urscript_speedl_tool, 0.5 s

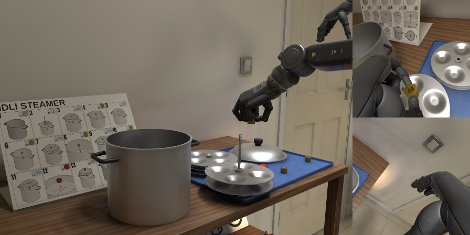R 600 -56 1362, 0 100 0, -64 0 77, 96, tips 15 -12 123, 21 106 124, 4 106 125, -13 107 122, -28 104 102. L 216 198 983, 4 94 34, 100 -1 -9, 9, tips 18 -30 106, 18 -63 108, 6 -45 63, -10 -43 56, -22 -42 51. Base. Camera 403, 0 18 98, 100 0 0

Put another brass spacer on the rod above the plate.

speedl(in_tool([0.000, 0.000, 0.000, 0.00, 0.00, 0.00]), a=5) # right
rq_move(0) # right
set_thumb([0.000, 0.000, 0.000]) # right
set_index([0.000, 0.000, 0.000]) # right
set_middle([0.000, 0.000, 0.000]) # right
set_ring([0.000, 0.000, 0.000]) # right
set_little([0.000, 0.000, 0.000]) # right
speedl(in_tool([-0.065, -0.048, -0.004, 0.00, 0.00, 0.00]), a=5) # left
rq_move(255) # left
set_thumb([0.000, 0.000, 0.000]) # left
set_index([0.000, 0.000, 0.000]) # left
set_middle([0.000, 0.000, 0.000]) # left
set_ring([0.000, 0.000, 0.000]) # left
set_little([0.000, 0.000, 0.000]) # left
set_base([0.000, 0.000, 0.000])
